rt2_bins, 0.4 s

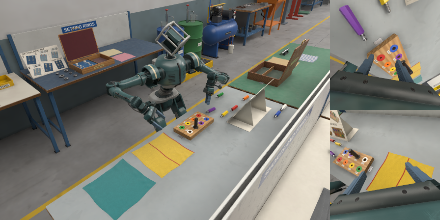R 467 -411 1035, 52 53 -67, 71 -71 -1, 110. L 386 88 953, 19 -35 -92, 76 -53 37, 61. Base. Camera 1435 -1075 1889, -68 49 -54, 60 80 -3

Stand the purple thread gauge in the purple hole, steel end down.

0 128 128 128 128 128 128 0 121 151 123 105 164 162 114 128 128 128
